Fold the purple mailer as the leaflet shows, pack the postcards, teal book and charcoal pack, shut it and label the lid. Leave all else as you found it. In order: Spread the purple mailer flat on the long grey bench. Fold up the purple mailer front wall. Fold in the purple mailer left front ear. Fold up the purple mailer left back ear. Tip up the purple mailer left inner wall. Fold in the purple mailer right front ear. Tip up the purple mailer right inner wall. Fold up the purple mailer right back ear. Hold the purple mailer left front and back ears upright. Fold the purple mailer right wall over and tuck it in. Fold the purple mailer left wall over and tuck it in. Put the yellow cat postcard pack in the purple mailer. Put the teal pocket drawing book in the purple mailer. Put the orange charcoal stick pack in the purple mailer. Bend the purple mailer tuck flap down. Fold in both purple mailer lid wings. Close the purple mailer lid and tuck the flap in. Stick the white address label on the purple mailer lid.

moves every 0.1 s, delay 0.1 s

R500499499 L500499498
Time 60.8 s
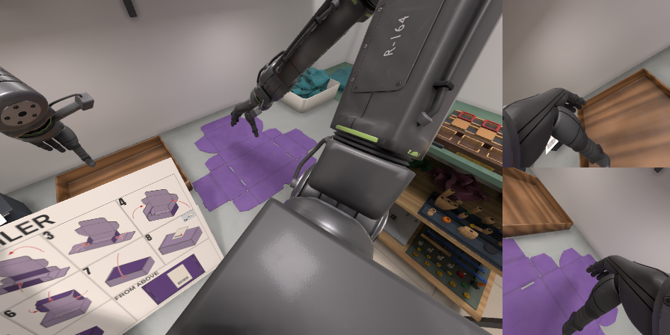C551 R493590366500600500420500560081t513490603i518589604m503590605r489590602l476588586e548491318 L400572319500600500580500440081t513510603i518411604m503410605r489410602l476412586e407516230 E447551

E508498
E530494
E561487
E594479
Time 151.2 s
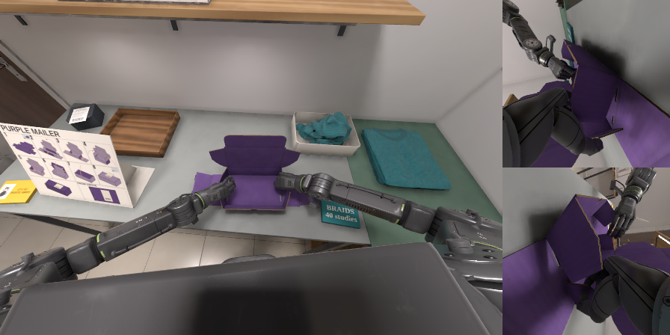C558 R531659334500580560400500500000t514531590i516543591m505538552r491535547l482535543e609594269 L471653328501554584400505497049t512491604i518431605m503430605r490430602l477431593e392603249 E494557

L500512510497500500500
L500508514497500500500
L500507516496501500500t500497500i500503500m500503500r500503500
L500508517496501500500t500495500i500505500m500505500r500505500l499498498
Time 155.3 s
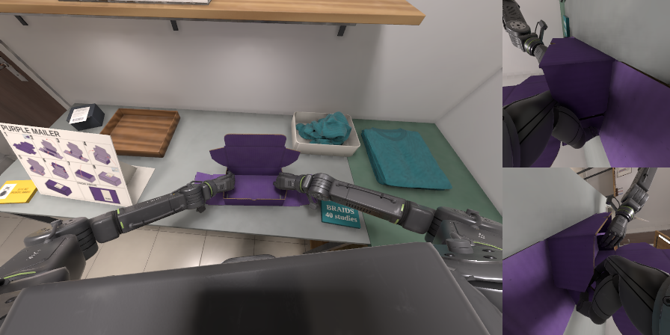C558 R531658334500580560400500500001t514528590i516545591m505538552r491535547l482535543e609594270 L475661338502565576400505498000t514473603i517464603m504462605r490459601l477459592e397601265 E494557

R499457491r500499505l500499504
R499467493t501500500m500500505r500499504l500499503
Rt501502500i500501500m500500505
Rr500500502l500500503
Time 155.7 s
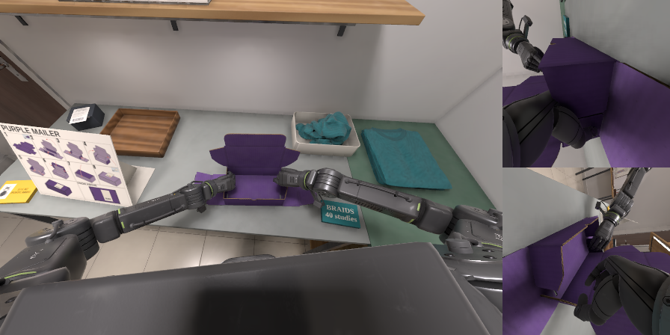C558 R531646332501579561400500501008t514524590i515552591m505537557r492534551l482533546e613589269 L475661338501565576400505498000t514473603i517463603m504462605r490460601l477460591e397602265 E494557

Rm500499503
Rm500500502r500500502
Rr500500502l501500501
Rl501500501 Lt502480493i499511494
Rr500500502
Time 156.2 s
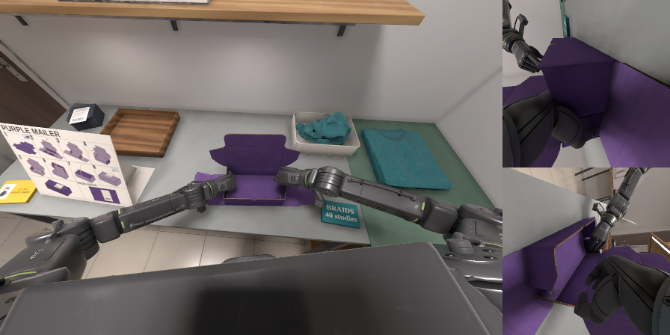C558 R531644332500579561400500500006t515526590i515552591m505537562r492534555l482533550e614588269 L475661338501565576400505498000t514473603i517464603m504462605r490460601l478460591e397602265 E494557

Rr500500501
R499499499
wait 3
Ri500501500
Rt500498504i499503505m500500504r500500501
Rt500488511i499515512m499501516r500498510l501498505
Rt499475514i500528513m498518535r498510535l501500521
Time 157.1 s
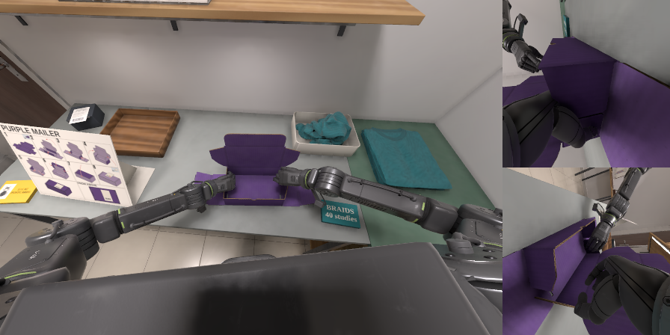C558 R530644331500579561400500500009t515525592i514555594m505537565r492534556l482533550e614588269 L475661338501565576400505498000t514473603i517464603m504462605r490460601l478460591e397602265 E494557

Rt500472510i502529508m498546538r496533545l497519538
Rt499476503i504521501m499546526r497555534l492547533
Rt498487499m500532508r499542515l493550517
Rt498493498m500517499r502523501l497537499
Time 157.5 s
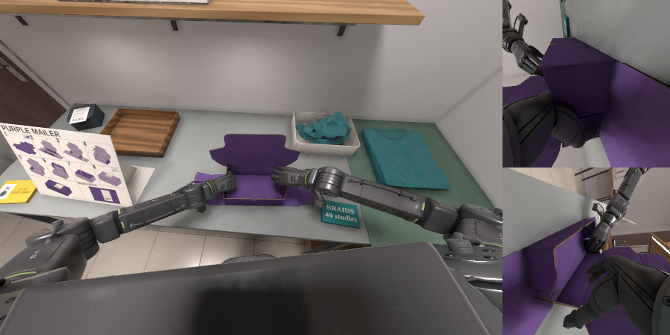C558 R530644331500579561400500500076t514494605i517587605m503579606r488572604l477561592e614588269 L475661338501565576400505498000t514473603i517464603m504462605r490460601l478460591e397602265 E494557

Rt499497499m500508499r501511498l500517494
hold
Rr500505499
hold
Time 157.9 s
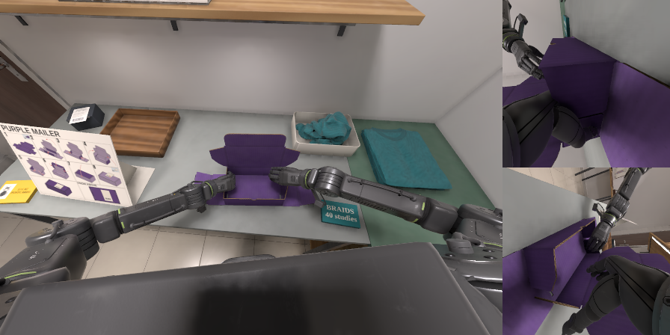C558 R530644331500579561400500500081t513490603i518589604m503589605r489589602l477586587e614588269 L475661338501565576400505498000t514473603i517464603m504462605r490460601l478460591e397602265 E494557

R501500500499500500500t500506501i500497501m500497500r500497500l500498501
R509501498492500502500i500495501m500495500r500495500 Lt501481493i498512494m501510494
R518502497484500504500m500495500r500495500l500498501
R526503496478500506500t500505501m500499500r500497500
R530503497476500506500t500500501i500499500m500498500
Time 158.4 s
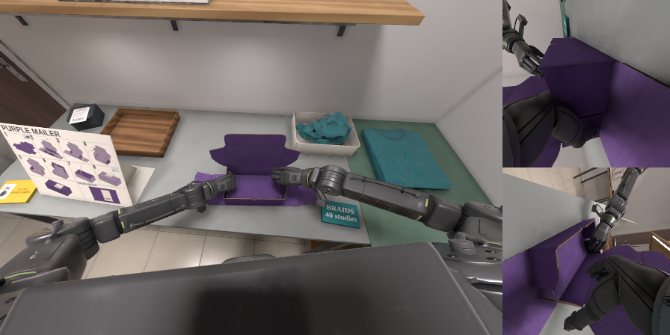C558 R533645331499583556400499500077t513495604i517584605m503585605r490585602l477582589e615585270 L475661338501565576400505498000t514474603i517464603m504463605r490460601l478460591e397602265 E494557

R531503497475501507500
R531503497474501507500t500499500
R530503497474501508500
R530503497474500508500
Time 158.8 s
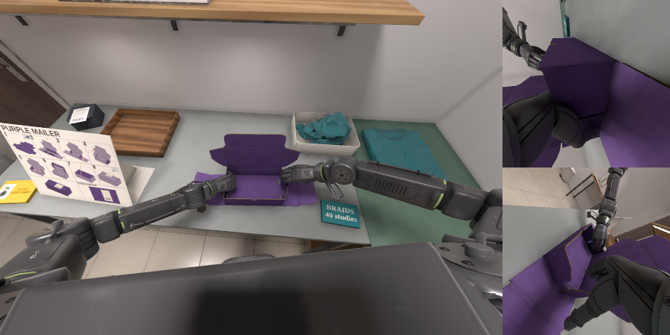C558 R542646329494595532400493502075t513495605i517583605m503583605r490584602l477582589e618576272 L475661338501565576400505498000t514474603i517464603m504463605r490460601l478460591e397602265 E494557

R530503497474500508500
R530504498475500509500
R530509498478499511500
R528515498483499514500
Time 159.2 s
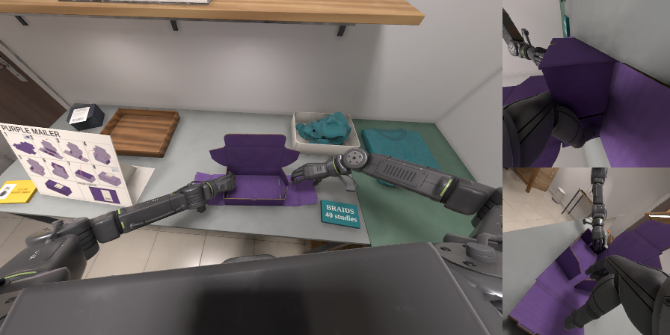C558 R552648327486599504401486505075t513496605i517583605m503583605r490584602l477582589e618576272 L475661338501565576400505498000t514474603i517464603m504463605r490460601l478460591e397602265 E494557

R521525498489499518500
R509531498495500520500
R493525499499500516500
R479514500
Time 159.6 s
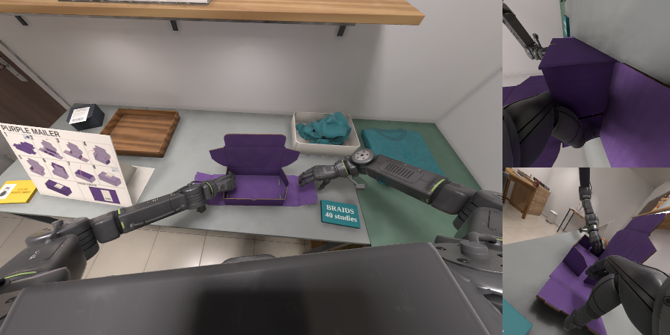C558 R559654326469594489405469507075t513496605i517583605m503583605r490584602l477582589e615583273 L475661338501565576400505498000t514474603i517464603m504463605r490460601l478460591e397602265 E494557

R470504500
R466500500
R464502500
R464505500500500499500t499506501
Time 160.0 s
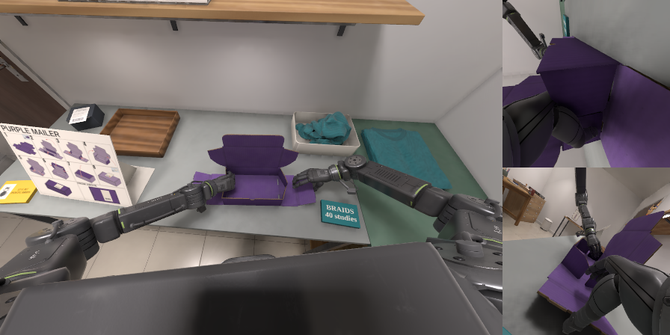C558 R551658326461591489408462507080t513491603i517583605m503583605r490584602l477582589e611588274 L475662339501565576400505497000t514474604i517464603m504464604r490460601l478460591e397602265 E494557

R467507499500500499500t498511502 Lm501506496
R471506499t497515503 Lt502477492m500503497
Rt495516504 Lm500500499
Rt494517503 Lt503470490i499507496
